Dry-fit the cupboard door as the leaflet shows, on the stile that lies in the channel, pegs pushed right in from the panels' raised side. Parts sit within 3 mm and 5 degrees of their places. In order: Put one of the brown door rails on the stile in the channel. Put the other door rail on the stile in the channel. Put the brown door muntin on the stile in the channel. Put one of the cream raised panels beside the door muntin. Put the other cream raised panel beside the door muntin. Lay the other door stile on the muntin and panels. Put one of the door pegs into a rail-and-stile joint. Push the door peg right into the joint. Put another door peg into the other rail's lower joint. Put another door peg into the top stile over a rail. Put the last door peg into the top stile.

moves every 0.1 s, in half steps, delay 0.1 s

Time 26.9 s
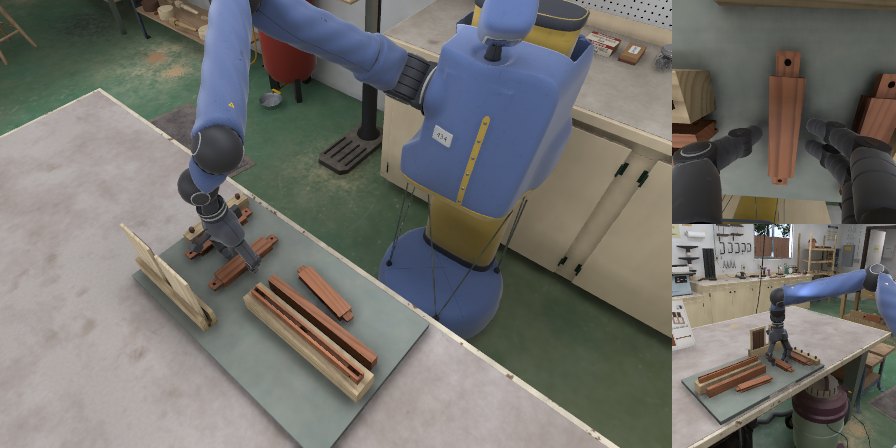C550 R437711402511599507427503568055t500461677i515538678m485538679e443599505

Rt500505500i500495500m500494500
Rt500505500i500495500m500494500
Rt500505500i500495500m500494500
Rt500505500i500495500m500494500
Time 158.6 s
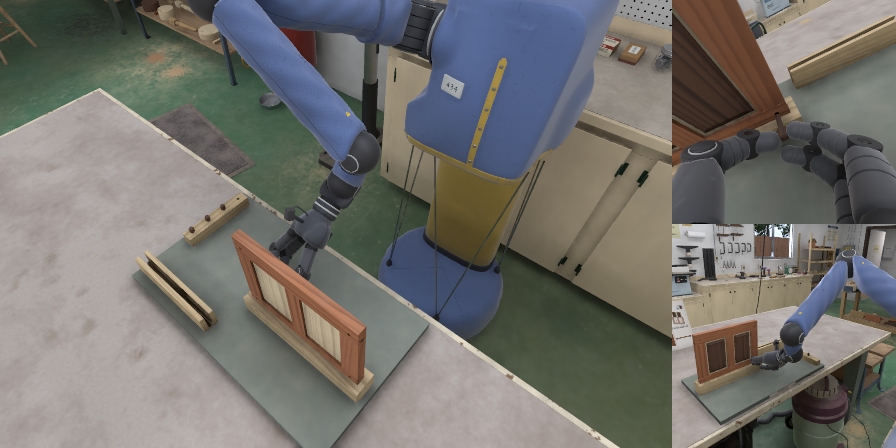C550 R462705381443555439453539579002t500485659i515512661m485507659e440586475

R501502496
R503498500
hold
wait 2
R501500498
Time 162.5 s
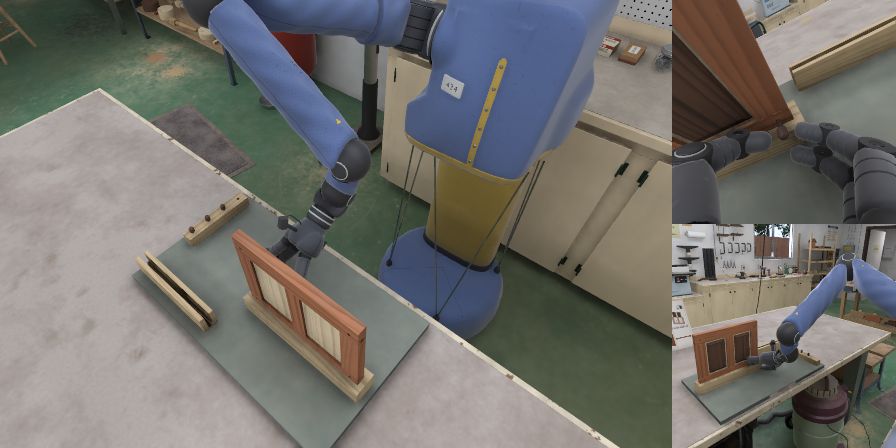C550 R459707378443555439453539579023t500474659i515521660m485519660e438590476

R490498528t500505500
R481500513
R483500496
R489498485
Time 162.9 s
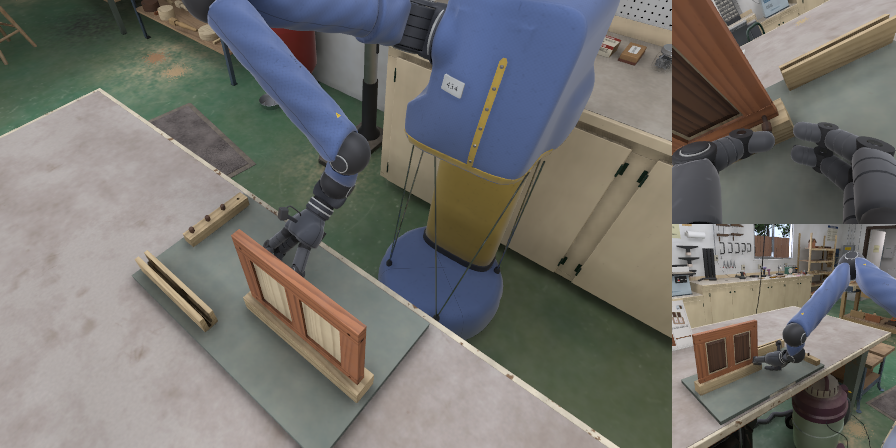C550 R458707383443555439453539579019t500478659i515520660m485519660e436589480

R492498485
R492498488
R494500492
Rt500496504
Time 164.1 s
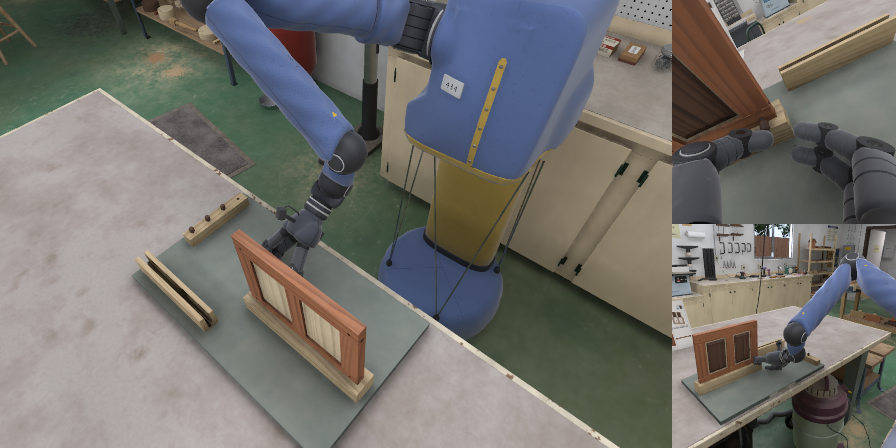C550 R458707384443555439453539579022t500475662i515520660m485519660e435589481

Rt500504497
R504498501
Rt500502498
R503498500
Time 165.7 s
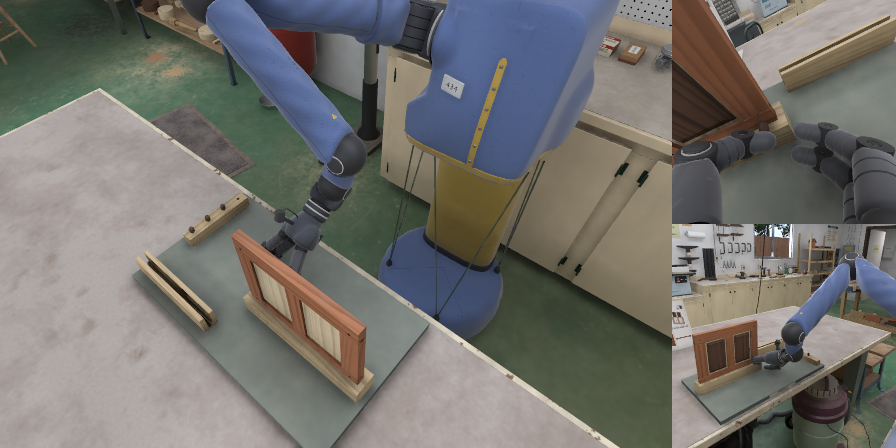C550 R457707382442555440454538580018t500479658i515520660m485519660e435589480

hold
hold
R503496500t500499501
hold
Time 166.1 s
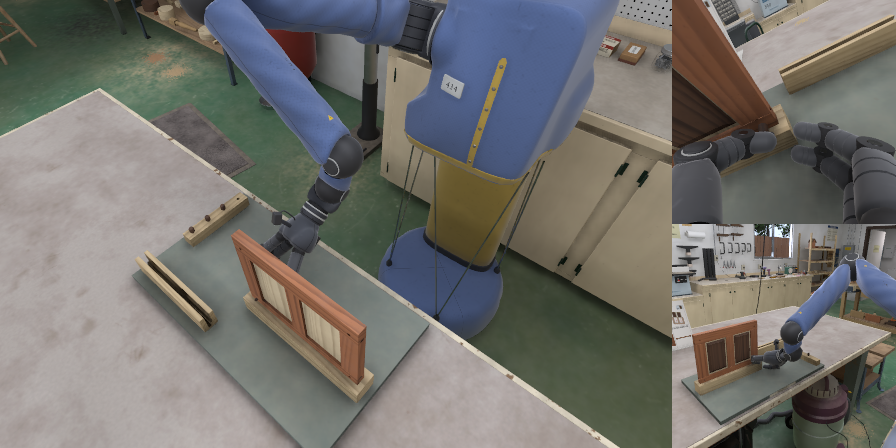C550 R455707381442555440454538580017t500480658i515520660m485519660e435590481

R507494504t500494501i500504500m500504500
R525488523
R539480546498502496500e514474499
R529476561489512483500t500499500e493480530
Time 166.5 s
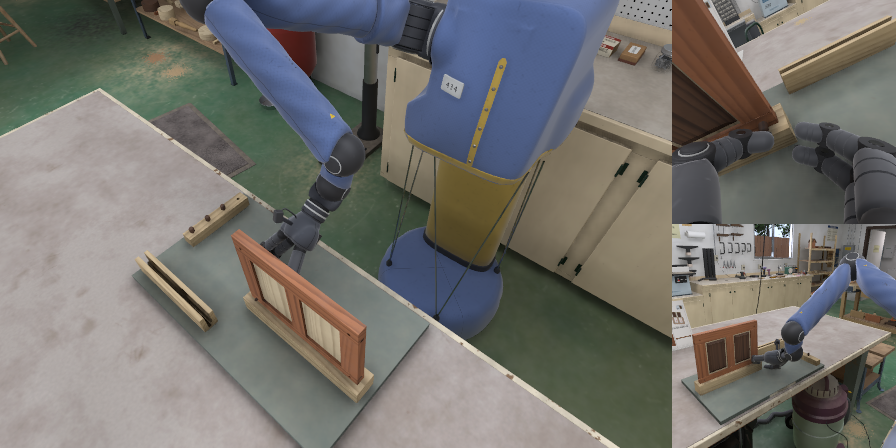C550 R457706383442555440454538580024t500476659i515522660m485522660e435589481

R507476563479522466500e462500576
R485484558474528457500t500501500
R470490551475532452500
R465490544475534452500
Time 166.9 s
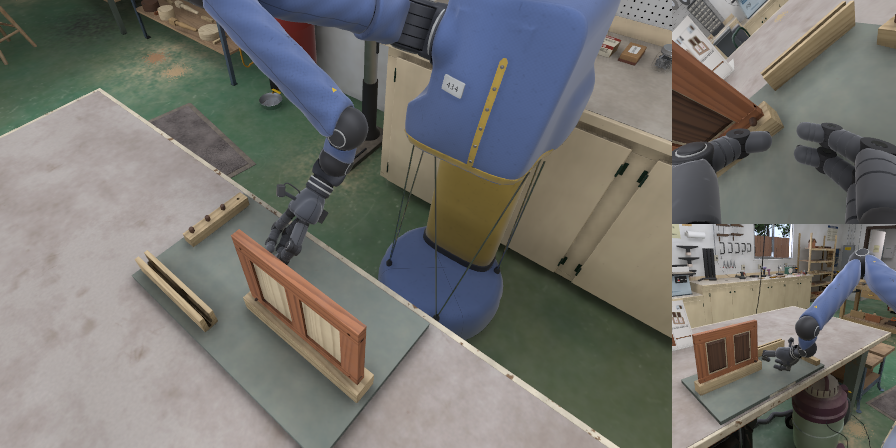C550 R459702396446559440476558578026t500474659i515524660m485523660e430586494

R468488544473534451500
R471488544476534451500e452540648
R468488544476534451500e464542642
R468488544477536452500e468546640
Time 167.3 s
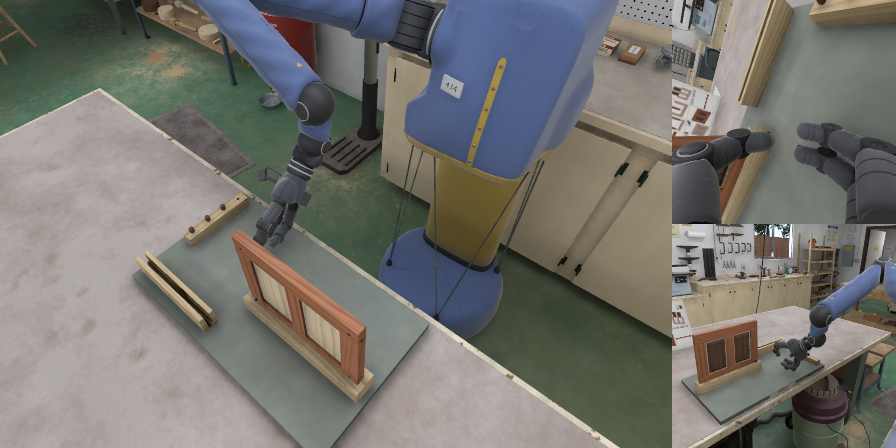C550 R452701406454566441520573566026t500475659i515524660m485523660e419593522

R467488545480536452500e477546633
R465488544482538450500e485544626
R468490544482538453500e492542619
R468488544483540452500e497544612
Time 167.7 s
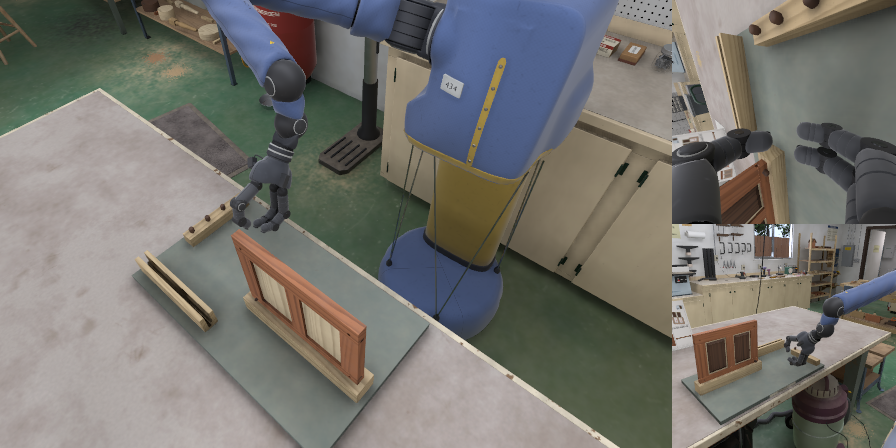C550 R445699415461571441557568545026t500475659i515524660m485523660e415601548

R468488544485540453500e502540606
R468490544487540453500e507536595
R468490544487542453500e510534587
R468488541489542454500e511534583
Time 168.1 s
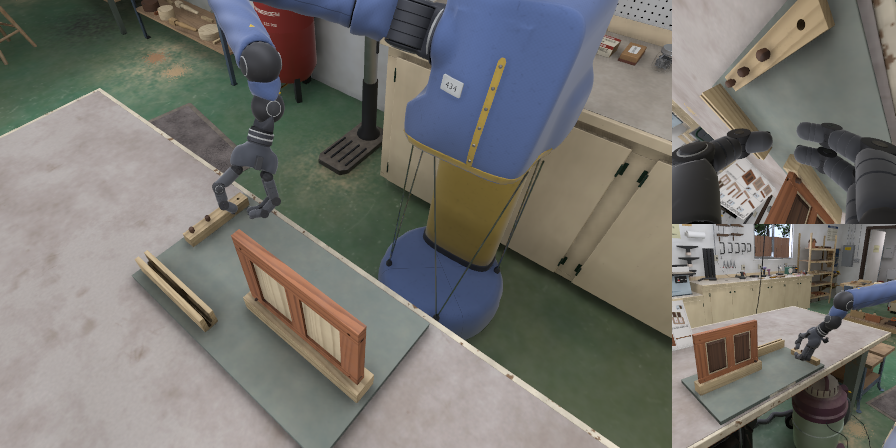C550 R436697426472577443591541510026t500475659i515524660m485523660e415608570

R467488543491542455500
R468488544493544455500
R468488544495546454500
R468490544496546455500
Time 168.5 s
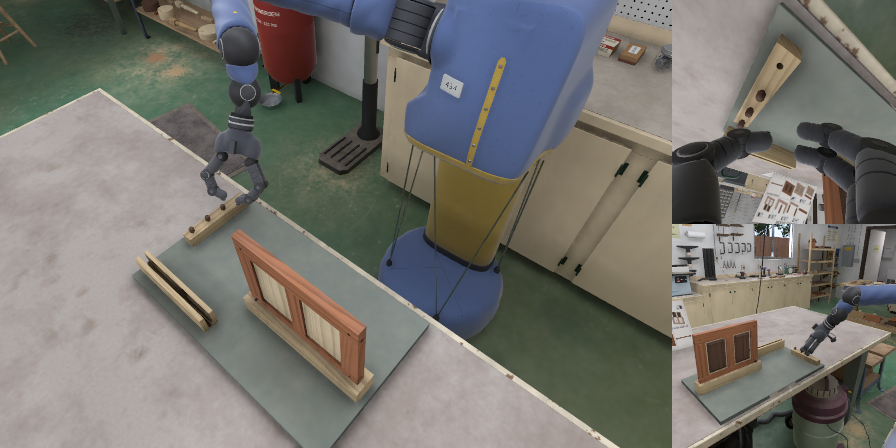C550 R430695434480580444598511481026t500475659i515524660m485523660e418615586

R468494541496544458500
R471510528498540462500
R476528513500532472500e503516515
R487540494500518484500e498506496
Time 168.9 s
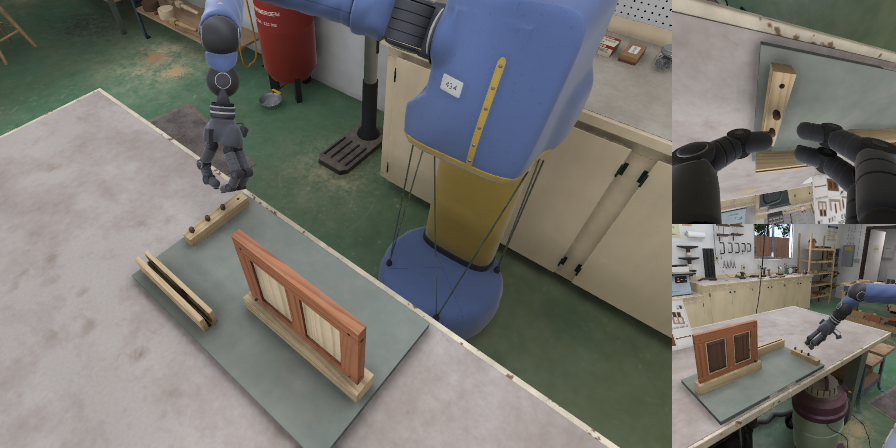C550 R423695443489584447583478449026t500475659i515524660m485523660e421621596

R494542482
R500526487
hold
hold
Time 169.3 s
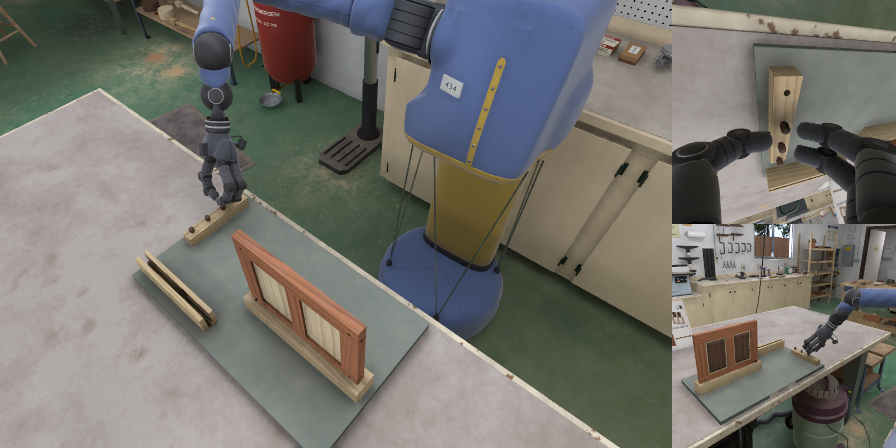C550 R419704442492585448574470440026t500475659i515524660m485523660e420621594

hold
hold
hold
hold
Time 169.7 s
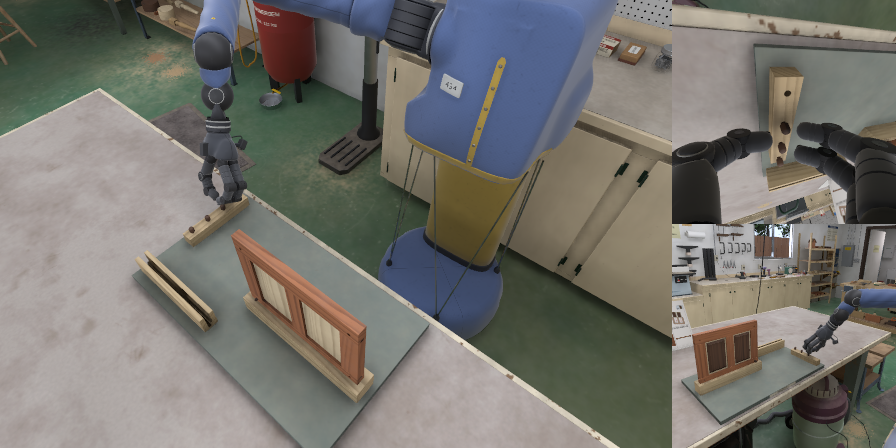C550 R419704442492585448574470440026t500475659i515524660m485523660e420622594

R503496497
hold
hold
hold
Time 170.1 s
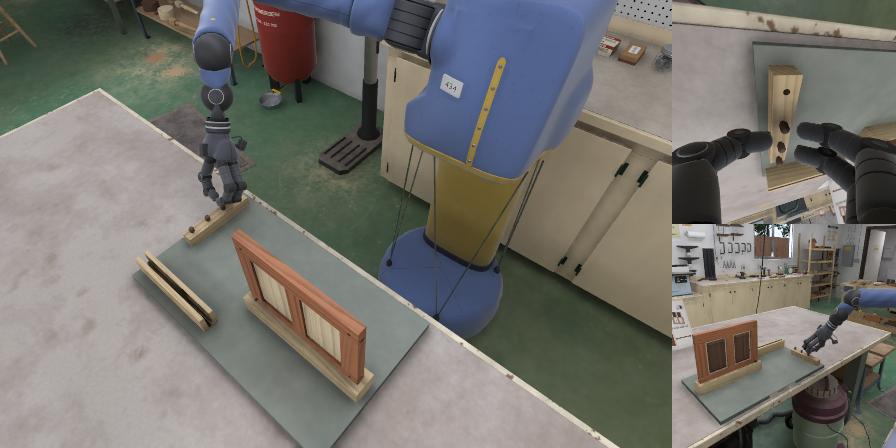C550 R419704441492585448574470440026t500475659i515524660m485523660e419621594

R502506494t500505500i500495500m500495500
R500516487
R500520484i500495500
R500516487500502500500t500503500i500495500m500495500
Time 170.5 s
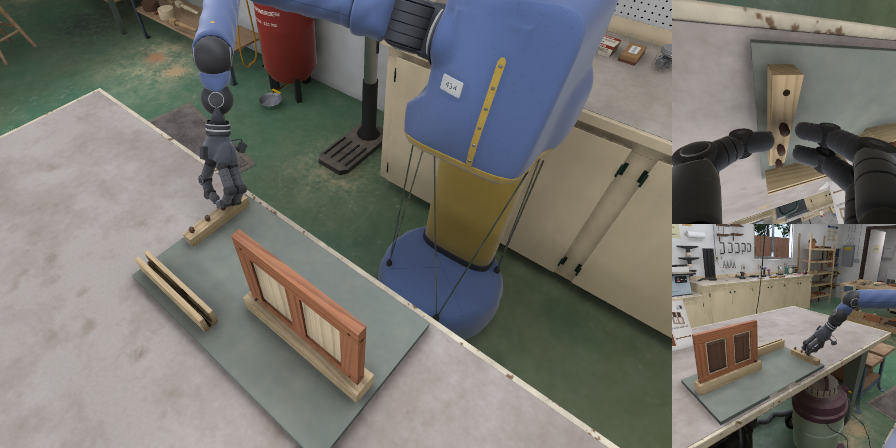C550 R419706440492585448574470440020t500478659i515521660m485520660e419622592

R502508494t500503500i500495500m500495500
R504500498i500495500m500495500
Rt500502501i500495500m500495500
Rt500503501i500495500m500495500
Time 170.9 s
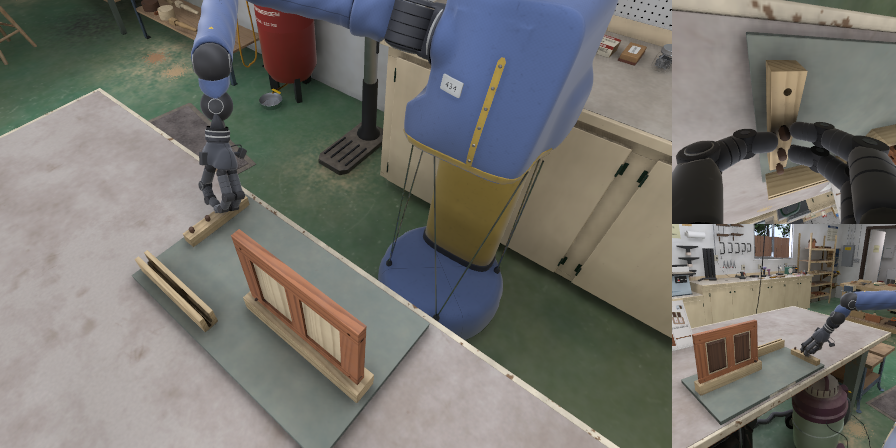C550 R418708438491585448574470439012t500482658i515516660m485516660e418622590

Rt500504500i500495500m500495500
Rt500504500i500498500m500495500
Rt500500499i500499499m500500499
Rt500501499i500497499m500499499
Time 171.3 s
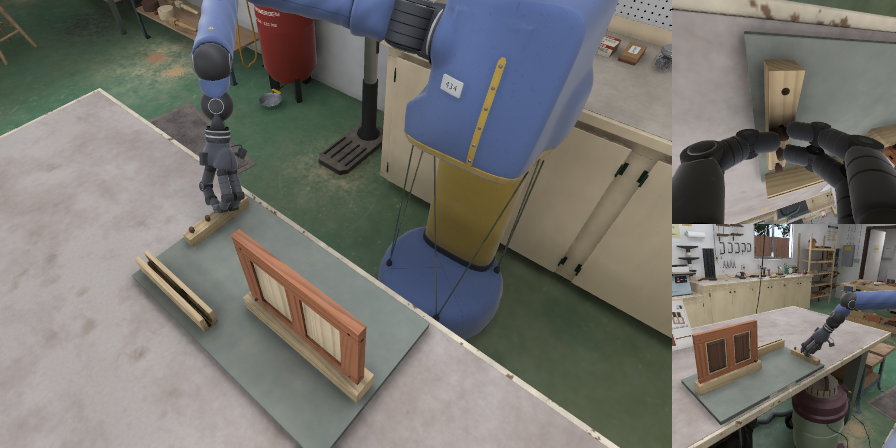C550 R419708438492585448574470439004t500484659i515512660m485510660e418622590

Rt500503497i500495498m500498498
Rt500504497
R503496500t500505498i500494498m500497499
R503480500
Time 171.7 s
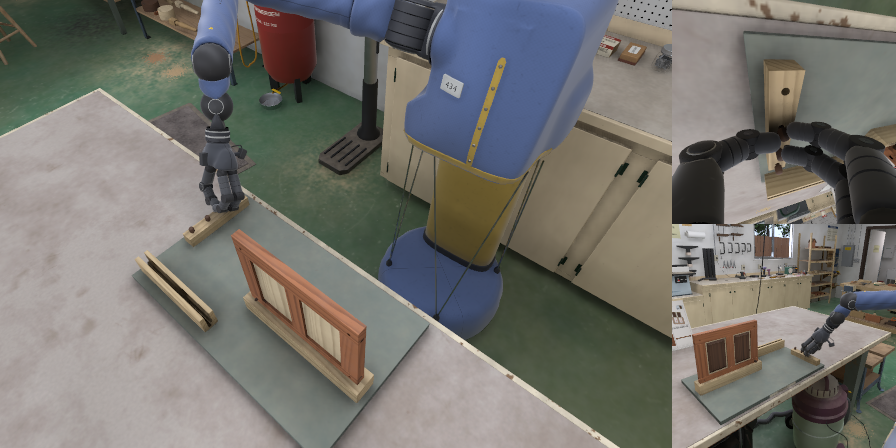C550 R419708438492585448574470439002t500485657i515512660m485508658e418622590

R504460498502498501500t500504499
R510438495502496504500t500502500i500496499m500501501
R520428486499490510500t500501500e502472491
R546448461501474524500t500501499e494464464
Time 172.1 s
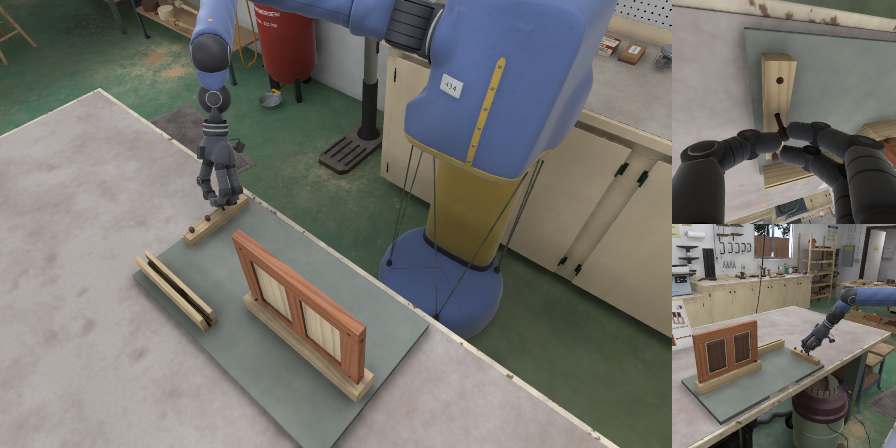C550 R419701438491585448575471440001t500486658i515512660m485506658e418619589

R569478440503460537500e487462432
R582496428504454542500t500502499e485460412
R582500428504454545500t500503499i500495498e487462403
R583500429505454546500t500504498m500499499e491460393
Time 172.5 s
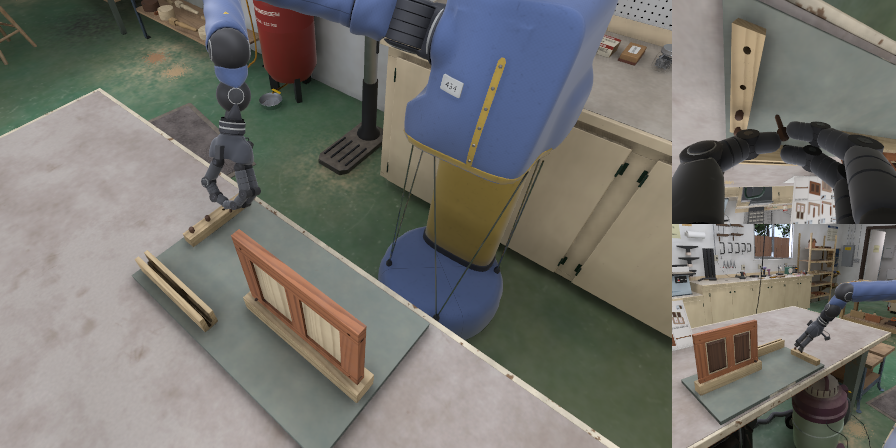C550 R432694426485583446592492462002t500485658i515512661m485507659e416610575

R581500432507456545500i500494497e496460390
R582500431507456545500t500505498e504458378
R582502431508456546500t500505497m500499499e510464367
R581502432511458546500i500493497m500498500e514474363
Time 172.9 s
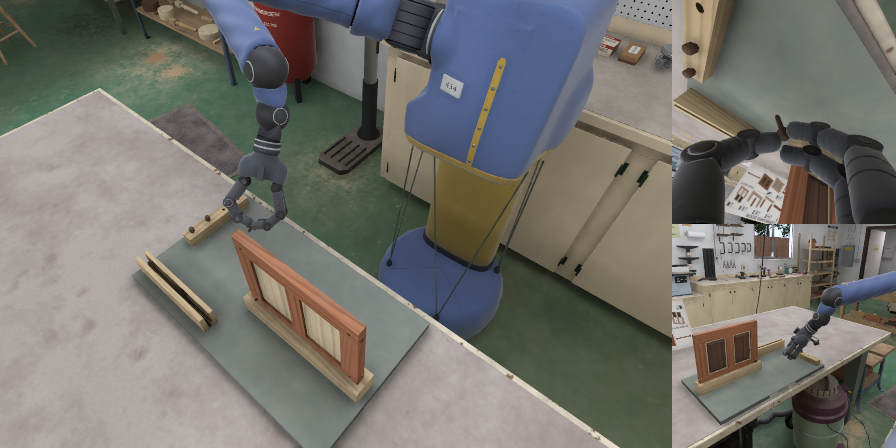C550 R449695410476579444596527496001t500485658i515512661m485506658e416599548

R578502432512460544500t500505498e524476360
R574500437511462543500e537468363
R573500438512464542500e548462365
R572500440514466543500
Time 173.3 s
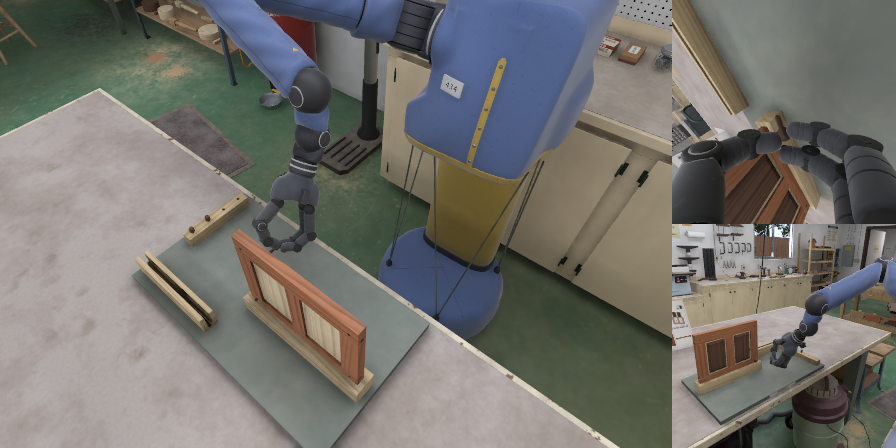C550 R463696397469575442581553525000t500486658i515512661m485505658e421591516

R569500443515468541500
R567500442515470538500
R567502442516470540500e580472377
R567502442516470543500e589472379
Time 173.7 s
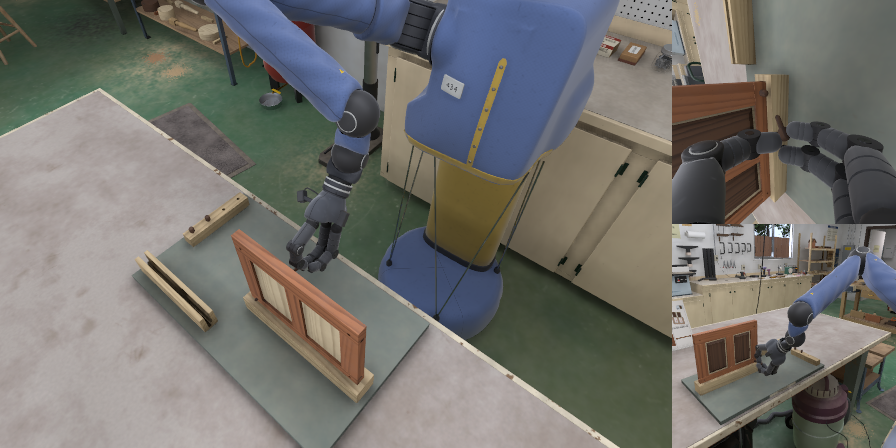C550 R479696381460570441547571552000t500486658i515512661m485504658e436583486

R570500441518470541500e594478386
R570500441519470542500e599484392
R572502440521470544500e606490396
R574502440521470544500e608496403
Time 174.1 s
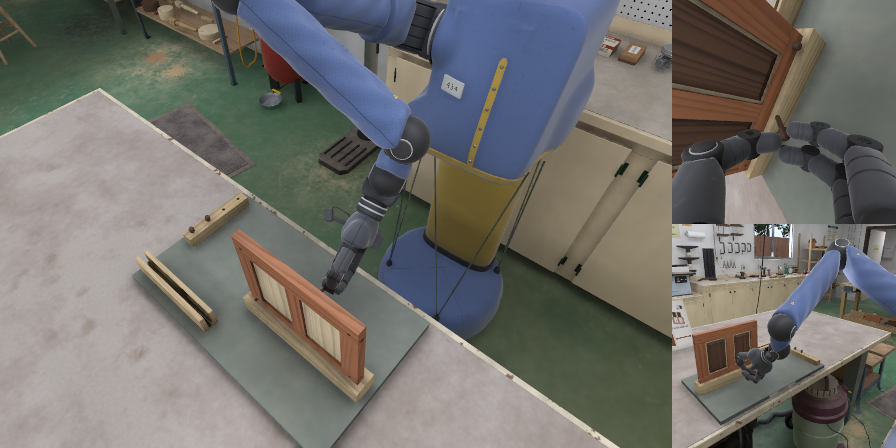C550 R494697368453565440510572569000t500486658i515512661m485504658e457576460

R574500437524472543500e614498408
R575502433525472545500e620502413
R569506430524472543500e620500426
R544510432520478535500e618484447
